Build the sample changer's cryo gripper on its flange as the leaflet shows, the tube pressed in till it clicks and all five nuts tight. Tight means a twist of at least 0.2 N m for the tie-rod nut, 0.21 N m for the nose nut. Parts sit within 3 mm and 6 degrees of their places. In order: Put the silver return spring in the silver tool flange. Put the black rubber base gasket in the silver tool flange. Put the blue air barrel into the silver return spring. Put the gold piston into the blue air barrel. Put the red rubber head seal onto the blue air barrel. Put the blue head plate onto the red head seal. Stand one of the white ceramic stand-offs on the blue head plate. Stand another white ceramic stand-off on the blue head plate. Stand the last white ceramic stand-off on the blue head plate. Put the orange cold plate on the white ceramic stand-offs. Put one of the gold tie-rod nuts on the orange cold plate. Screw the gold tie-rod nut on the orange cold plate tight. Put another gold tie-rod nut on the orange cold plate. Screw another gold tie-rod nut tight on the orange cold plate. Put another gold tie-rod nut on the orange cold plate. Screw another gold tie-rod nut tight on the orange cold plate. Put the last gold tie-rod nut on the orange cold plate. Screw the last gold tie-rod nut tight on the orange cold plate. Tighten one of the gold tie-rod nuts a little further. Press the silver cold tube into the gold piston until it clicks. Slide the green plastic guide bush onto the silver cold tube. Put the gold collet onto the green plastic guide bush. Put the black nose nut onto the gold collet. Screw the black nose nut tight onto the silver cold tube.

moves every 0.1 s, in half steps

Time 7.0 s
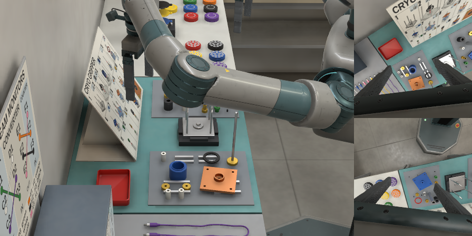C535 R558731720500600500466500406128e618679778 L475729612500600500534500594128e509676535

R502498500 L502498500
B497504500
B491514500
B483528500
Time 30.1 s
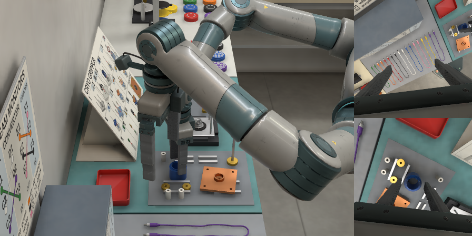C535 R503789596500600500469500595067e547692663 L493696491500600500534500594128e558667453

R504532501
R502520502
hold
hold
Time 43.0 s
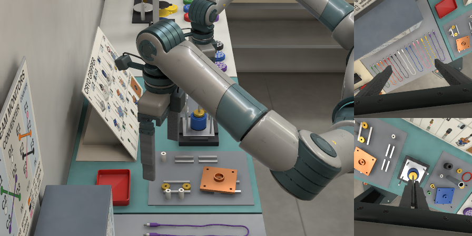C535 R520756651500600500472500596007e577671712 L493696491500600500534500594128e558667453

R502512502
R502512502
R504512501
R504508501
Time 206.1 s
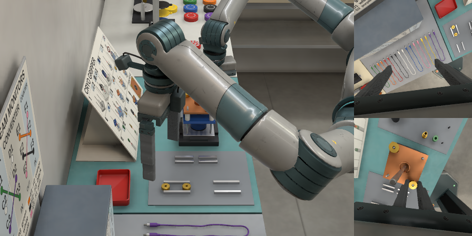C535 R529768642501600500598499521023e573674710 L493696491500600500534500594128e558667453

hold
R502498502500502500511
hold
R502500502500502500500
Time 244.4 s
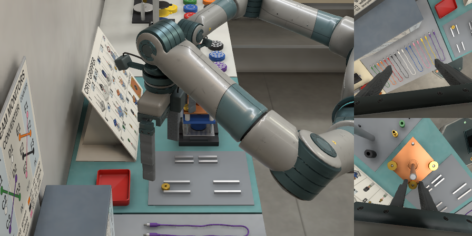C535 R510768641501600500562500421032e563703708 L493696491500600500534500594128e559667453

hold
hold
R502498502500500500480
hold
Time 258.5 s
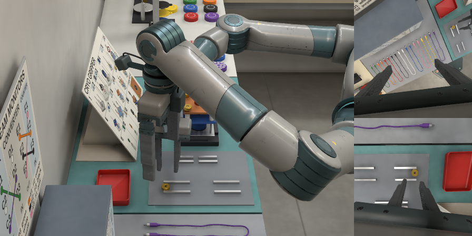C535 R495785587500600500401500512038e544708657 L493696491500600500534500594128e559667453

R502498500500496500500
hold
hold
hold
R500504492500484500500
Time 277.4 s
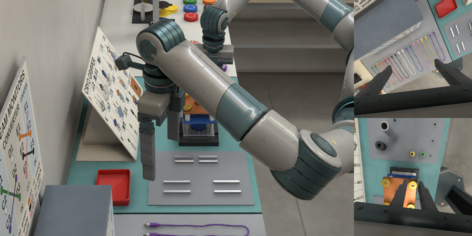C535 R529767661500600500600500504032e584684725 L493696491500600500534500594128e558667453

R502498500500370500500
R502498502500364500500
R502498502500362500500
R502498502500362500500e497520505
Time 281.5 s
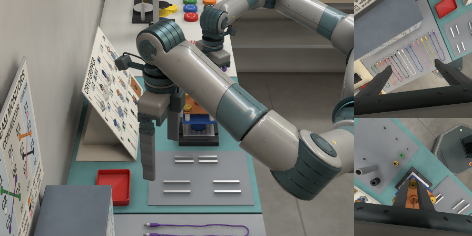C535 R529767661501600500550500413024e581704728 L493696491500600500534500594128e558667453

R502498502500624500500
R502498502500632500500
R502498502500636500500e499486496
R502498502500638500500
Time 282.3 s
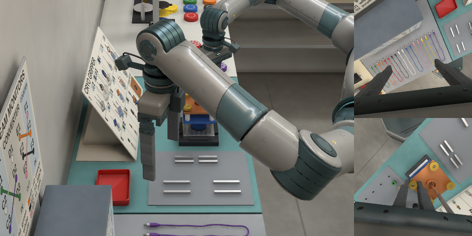C535 R529767661500600499417500444024e582699728 L493696491500600500534500594128e558667453

R502498502500640500500
R503498503500638500500e499482494
R503498503500638500500
R503498503500638500500
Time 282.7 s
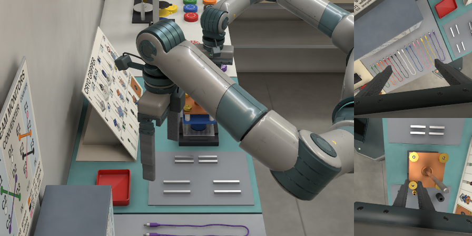C535 R529767661500600499402500519024e583697728 L493696491500600500534500594128e558668453

R503498503500638500500
R503498503500638498500e499482494
R505498503500638498500
R505498503502638498500
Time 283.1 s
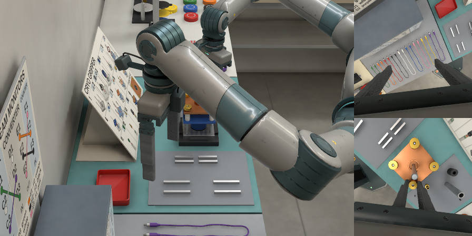C535 R529767661500600499436500577024e583694728 L493696491500600500534500594128e558668453

R504498501502638500500
R502498502502638500500
R502498502502638500500e498476492
R502498502502638500500
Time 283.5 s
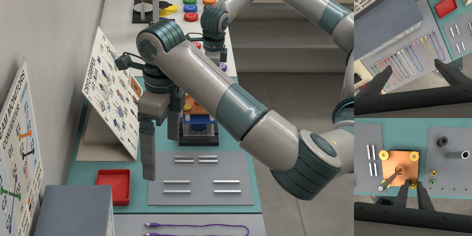C535 R529767661500600500519500598023e583691727 L493696491500600500534500594128e558668453

R502498502502640500500
R502498502502640500500
R503500503502638500500
R503500503502638500500e498476490
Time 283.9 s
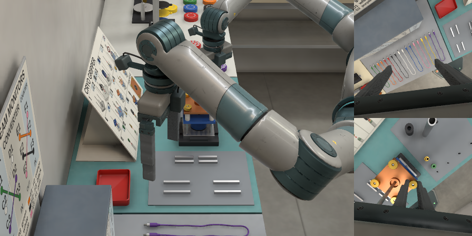C535 R529767661500600500583500556023e583688726 L493696491500600500534500594128e558668453

R503500503502638500500
R503500503502638498500
R503500503502616498500
R503500503502574498500
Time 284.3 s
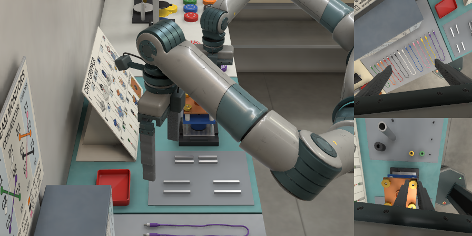C535 R529767661500600500599500484023e584684725 L493696491500600500534500594128e558667453

hold
hold
hold
hold
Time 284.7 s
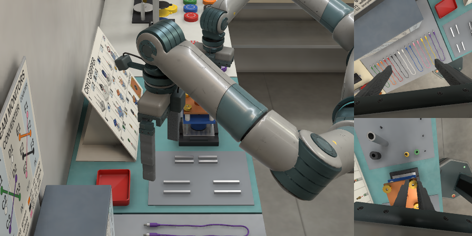C535 R529767661500600500595500469023e584683725 L493696491500600500534500594128e558667453

R505498503500470500510
R505498503500438500509
R502498502500404500500e497514503
R502498500500382500500
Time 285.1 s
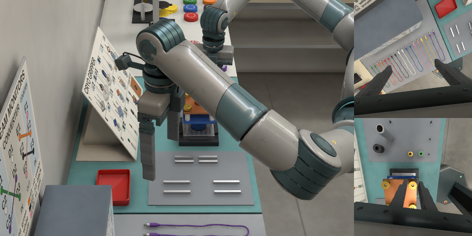C535 R529767662500600500600500495032e584685725 L493696491500600500534500594128e558667453

R502498500500370500500
R502500500500364500500
R502498502500362500500e497520505
R502500502500362500500
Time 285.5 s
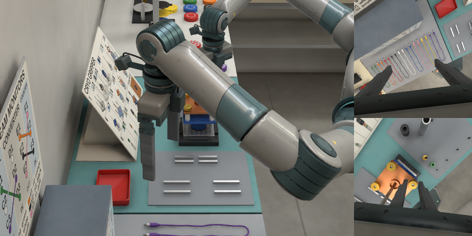C535 R529768661501600500576499565032e583688726 L493696491500600500534500594128e558668453

R502498502498362500500
R502498500498362500500
R502500502498362500500e499518504
R502500502498362502500
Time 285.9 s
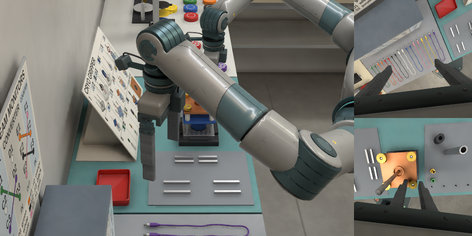C535 R529767661500600500509500600032e583692727 L493696491500600500534500594128e558668453

R502498502498362502500
R502498500500362502500
R502498502500362500500
R502500502500362500500e496516501
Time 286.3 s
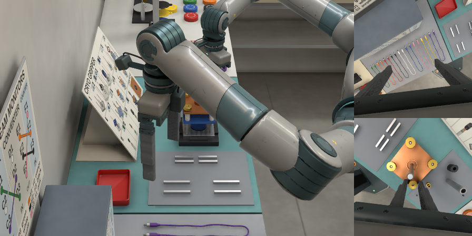C535 R529767661500600500436500577032e583695728 L493696491500600500534500594128e558668453

R502498502500362500500
R504500501500362500500
R504498499500360500500
R502498500498360500500e496518501
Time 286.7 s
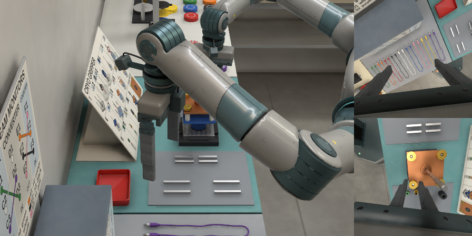C535 R529767661500600500400500509032e583697728 L493696491500600500534500594128e558668453

R502498500498362500500
R502498502500362500500
R504500501500362500500
R502498502500362500500e496512499
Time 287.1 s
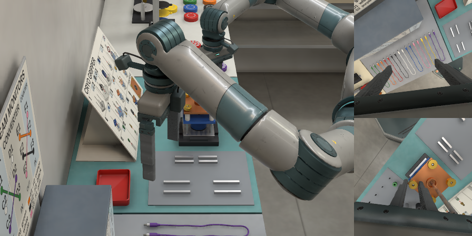C535 R529767661500600499423500436032e582700728 L493696491500600500534500594128e558667453

R502500502500362500500
R502498502500362500500
R502500502500362500500
R502498502498362500500e495510497
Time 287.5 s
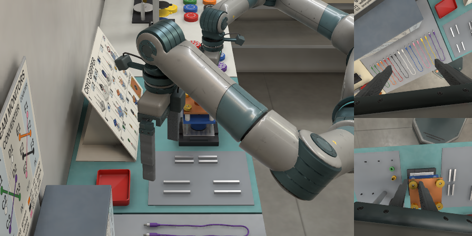C535 R529767661501600500491500400032e582702728 L493696491500600500534500594128e558668453

R502498502498362500500
R502498502500368500500
R502498502500404502500
hold
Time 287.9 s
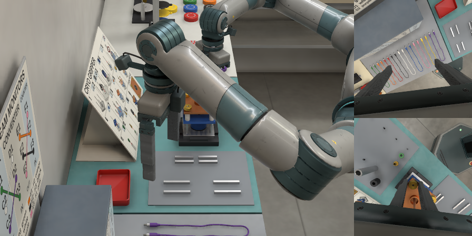C535 R529767661501600500559499420032e581704728 L493696491500600500534500594128e558668453

hold
hold
hold
hold
R502500500500500500480
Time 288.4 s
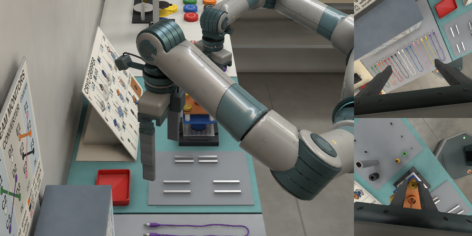C535 R529767661500600500566500425032e581704728 L493696491500600500534500594128e558668453

hold
hold
hold
R502500502500516500500
R502500502500544500500
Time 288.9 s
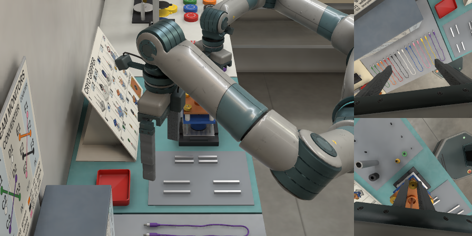C535 R529767661501600500565500424024e581704728 L493696491500600500534500594128e558668453

R502500502500578500500e500490498
R502500502500606500500
R502500502500624500500
R502500502500632500500
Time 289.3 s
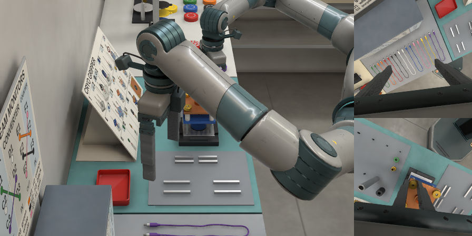C535 R529767661501600500519500402024e582703728 L493696491500600500534500594128e558667453

R502500502500636500500e502488500
R502500502500638500500
R502500502500638500500
R502500502500638500500
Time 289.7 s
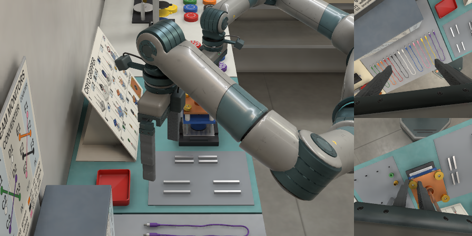C535 R529767661500600499445500417024e582701728 L493696491500600500534500594128e558668453

R502500502500638500500e499484496
R502500502500638500500
R502500502500640498500
R502500502500640498500
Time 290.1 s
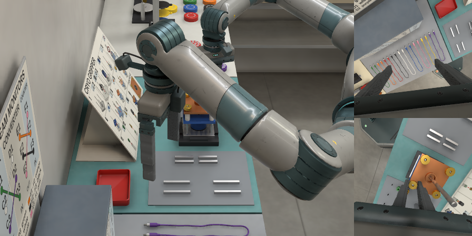C535 R529767661500600499402500480024e583698728 L493696491500600500534500594128e558667453

R502500502500638498500e499484496
R502500502500638500500
R503500503502638500500
R505500503502638500500
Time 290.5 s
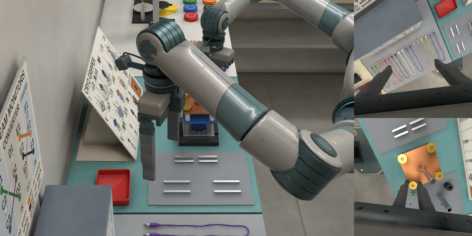C535 R529768661499600499417500555024e583696728 L493696491500600500534500594128e558667453

R505500503502638498500e499484496
R504500501500638498500
R504500501500638500500
R504500501500638500500e496482491
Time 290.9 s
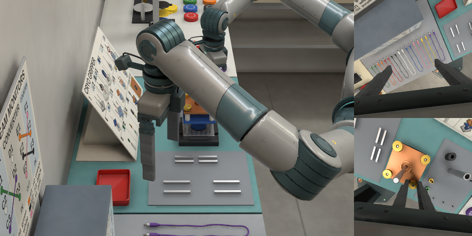C535 R529768661499600500480500598024e583693727 L493696491500600500534500594128e558667453

R504500501500638498500
R504500501500638498500
R504500501500638498500e498480492
R504500501500640500500
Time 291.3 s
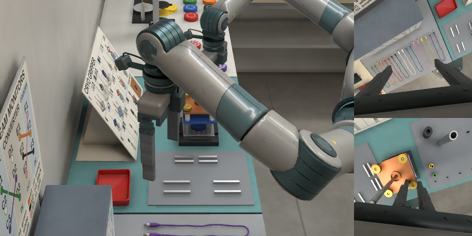C535 R529768661500600500546500589024e583690727 L493696491500600500534500594128e558668453

R504500501500640500500
R504500501500638500500
R504500501500638500500e498478490
R504500501500638500500
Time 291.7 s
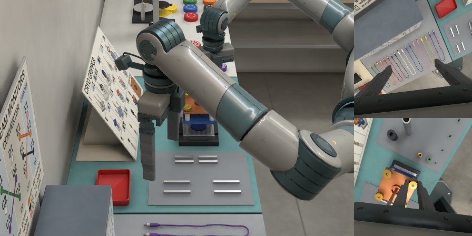C535 R529768661500600500598500520024e584686726 L493696491500600500534500594128e558668453

R504500501500616498500
R504500501500574498500
hold
hold
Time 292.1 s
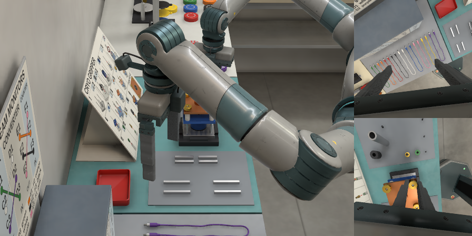C535 R529768661500600500596500471024e584684725 L493696491500600500534500594128e558667453

hold
hold
R504500499500470500510
R502500500500440500507
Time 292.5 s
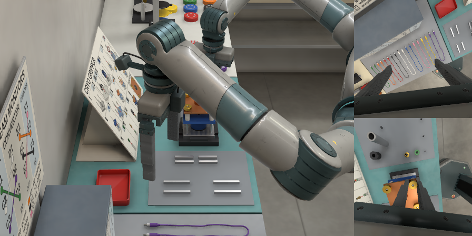C535 R529768661500600500595500469024e584684725 L493696491500600500534500594128e558667453

R502500500500404500500
R500498502500382500500e494518501
R502498502500370500500
R502498502500364500500
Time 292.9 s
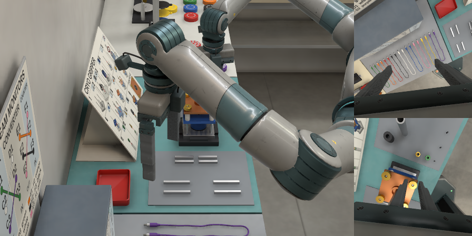C535 R529768661500600500598500522031e583687726 L493696491500600500534500594128e558668453

R502498502500362500500
R502500502500362500500e497522505
R502498502498362500500
R502498502498362500500
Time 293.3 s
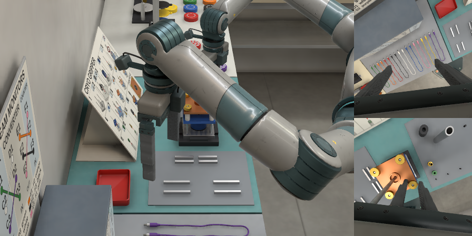C535 R529768661500600500546500589031e583690726 L493696491500600500534500594128e558668453

R502498502498362500500
R502498502500362502500e497518503
R502498500500362502500
R504500499500362500500
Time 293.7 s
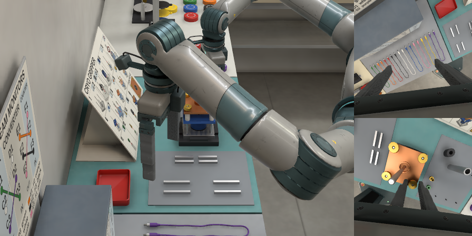C535 R529768661500600500470500595031e583693727 L493696491500600500534500594128e558667453

R502500500500362500500e496518501
R502498502498362500500
R502498502498362500500
R502500502500362500500e496516501
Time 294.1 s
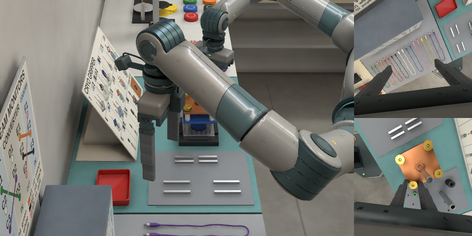C535 R529768661500600499411500546031e583696728 L493696491500600500534500594128e558668453

R502498502500362500500
R502498500500362500500
R502500500500362500500
R502500502500362500500e496514499
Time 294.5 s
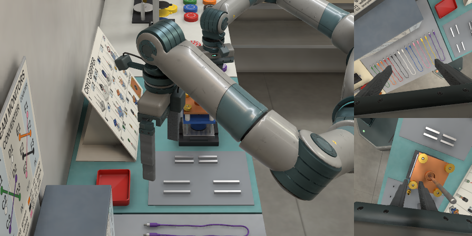C535 R529768661500600500405500470031e582699728 L493696491500600500534500594128e558667453

R502500502500362500500
R502498502498362500500
R504498499498362500500
R502498502500362500500e496512499
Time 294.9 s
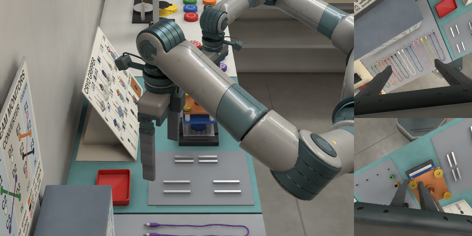C535 R529768661501600499453500411031e582701728 L493696491500600500534500594128e558668453

R502498502500362500500
R502498502500362502500
R502498502500362500500
R504500501500368500500e498510500
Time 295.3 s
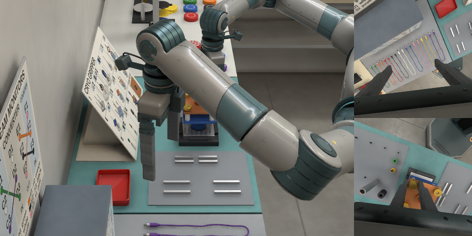C535 R529768661501600500529500404031e582704728 L493696491500600500534500594128e558668453

R502500502500404500500
hold
hold
hold
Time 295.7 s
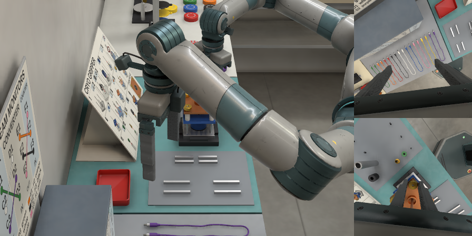C535 R529768661501600500565500424031e581704728 L493696491500600500534500594128e558668453

hold
hold
R502498502500500500480
hold
hold
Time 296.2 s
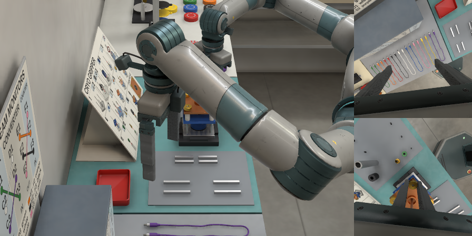C535 R529768661501600500566500425024e581704728 L493696491500600500534500594128e558668453

hold
R502498500500516500500
R502498500500544500500
R502498500500578500500
R502498500500608500500
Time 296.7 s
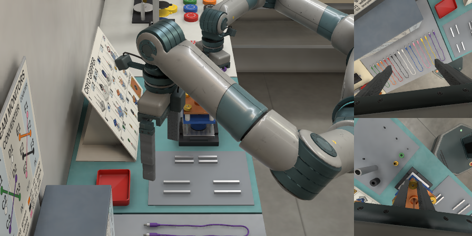C535 R529768661501600500550499413024e581704728 L493696491500600500534500594128e558668453

R502498502500626500500e502488500
R502498502500636500500
R502498502500640500500
R502498502502640500500
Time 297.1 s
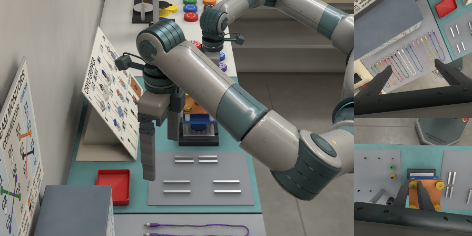C535 R529768661501600499479499402024e582702728 L493696491500600500534500594128e558668453

R502498502502640500500e500486498
R502498502502640500500
R502498502502640500500
R502498502502640500500e499482496
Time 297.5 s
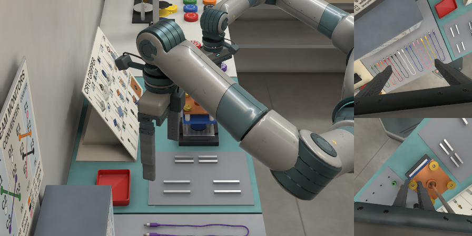C535 R529768661500600499421500439024e582700728 L493696491500600500534500594128e558667453

R502498502500640500500
R502498502500642500500
R502498502500642500500
R502498502500642500500e499484496
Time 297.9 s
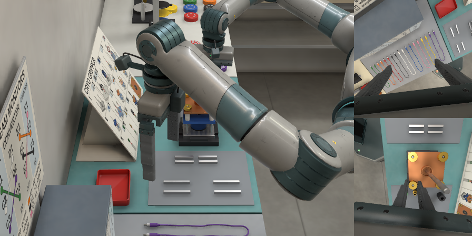C535 R529768661500600500403500523024e583698728 L493696491500600500534500594128e558668453

R502498502500642500500
R504498501500642500500
R504498501500642498500e499482494
R504498501500642498500
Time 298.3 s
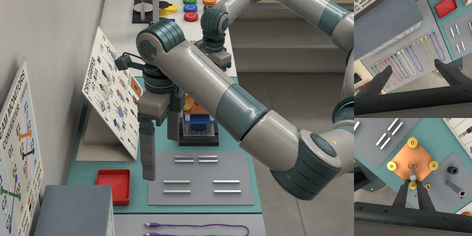C535 R529768661500600500448500585025e583695728 L493696491500600500534500594128e558668453

R502498502500642500500
R502498502500642500500
R502498502500642500500e501480496
R502498502500642500500
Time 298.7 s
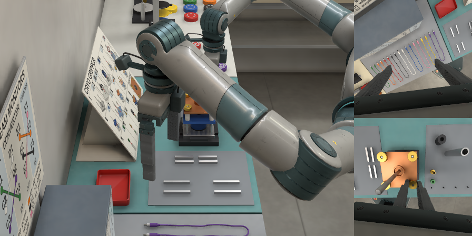C535 R529768661500600500524500597023e583692727 L493696491500600500534500594128e558668453

R502498502500620500500
R502498502502578500500
hold
hold
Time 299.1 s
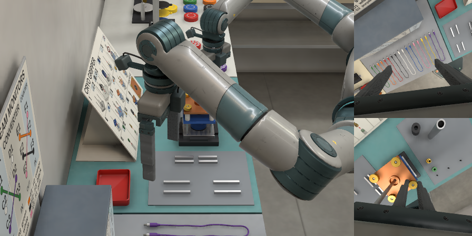C535 R529768661500600500569500573024e583689726 L493696491500600500534500594128e558668453

hold
hold
R502498502500504500510
R502498502500504500508
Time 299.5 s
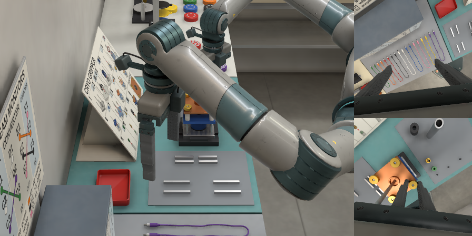C535 R529768661500600500570499572034e583689726 L493696491500600500534500594128e558668453

R502498502500498500500
R502498502500480502500
R502498502500456502500
R502498502500430500500
